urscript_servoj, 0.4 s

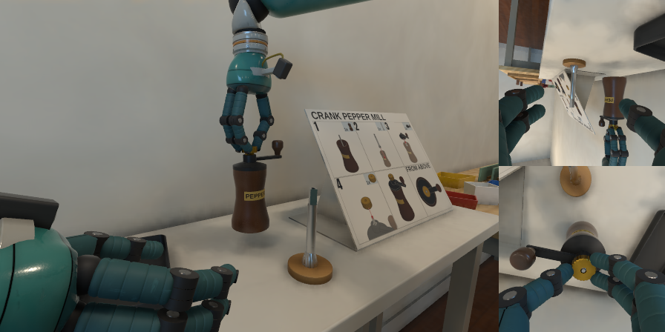R joints 109 79 -94 88 -71 86 116, 496 -352 199, 1 0 -100, -8 100 0, 17, tips 0 -18 145, 12 17 147, -12 16 147. L joints 68 40 -71 120 -134 27 114, 359 -144 108, 14 -90 -41, 99 16 -1, 80, tips 0 49 146, 12 -48 147, -12 -48 147. Torso joints 479. Base. Camera 177 -63 231, 73 -66 -17, -67 -74 0
servoj([1.8973, 1.3736, -1.6371, 1.5445, -1.2381, 1.5063, 2.0177]) # right
rq_move(221) # right
set_thumb([0.000, -0.018, 0.145]) # right
set_index([0.012, 0.017, 0.147]) # right
set_middle([-0.012, 0.016, 0.147]) # right
servoj([1.1943, 0.7032, -1.2423, 2.0934, -2.3332, 0.4703, 1.9841]) # left
rq_move(94) # left
set_thumb([0.000, 0.049, 0.146]) # left
set_index([0.012, -0.048, 0.147]) # left
set_middle([-0.012, -0.048, 0.147]) # left
set_torso([0.479])
set_base([0.000, 0.000, 0.0000])

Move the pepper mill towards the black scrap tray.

servoj([1.9443, 1.4285, -1.6036, 1.9099, -1.2276, 1.4725, 2.3630]) # right
rq_move(250) # right
set_thumb([0.000, -0.005, 0.140]) # right
set_index([0.012, 0.006, 0.142]) # right
set_middle([-0.012, 0.007, 0.143]) # right
servoj([1.1920, 0.7032, -1.2426, 2.0937, -2.3343, 0.4704, 1.9845]) # left
rq_move(92) # left
set_thumb([0.000, 0.050, 0.146]) # left
